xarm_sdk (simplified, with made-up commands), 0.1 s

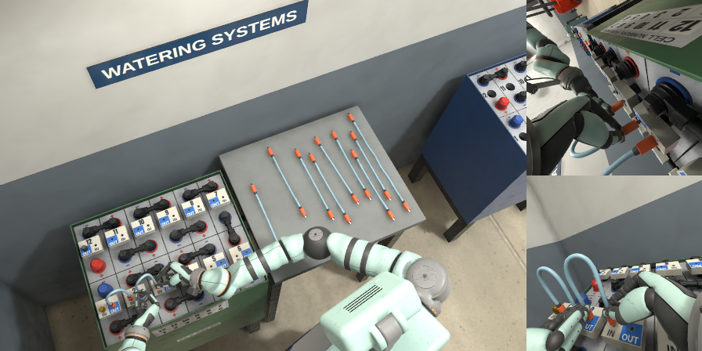R 557 280 932, 21 87 -45, 97 -24 0, 0, tips 13 32 105, 14 47 106, 5 39 52. L 560 336 932, 94 -11 -31, 11 99 -1, 0, tips 10 -33 104, 13 -47 106, 6 -38 52. Base. Camera 94 302 2394, 33 -29 -90, -63 -78 2
right.set_servo_cartesian([556.7, 280.2, 931.9, -179.7, -63.3, 76.1])
right.set_gripper_position(0)
right.move_thumb(12.5, 31.8, 104.5)
right.move_index(13.7, 46.6, 106.3)
right.move_middle(5.4, 38.6, 52.1)
left.set_servo_cartesian([560.2, 336.4, 931.5, -178.9, 72.0, 174.8])
left.set_gripper_position(0)
left.move_thumb(9.8, -32.5, 104.5)
left.move_index(13.4, -47.1, 105.9)
left.move_middle(5.5, -37.8, 52.2)
base.move(0.0, 0.0, 0.0)

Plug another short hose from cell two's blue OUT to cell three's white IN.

right.set_servo_cartesian([557.7, 282.6, 927.0, -179.5, -63.0, 76.0])
right.move_thumb(20.3, 75.7, 72.8)
right.move_index(24.6, 1.6, 69.1)
right.move_middle(5.4, 38.5, 52.2)
left.set_servo_cartesian([564.6, 338.1, 925.6, -179.4, 71.7, 174.4])
left.move_thumb(18.8, -71.5, 79.5)
left.move_index(22.4, -8.1, 78.9)
left.move_middle(5.5, -37.8, 53.2)
base.move(0.0, 0.1, 0.0)
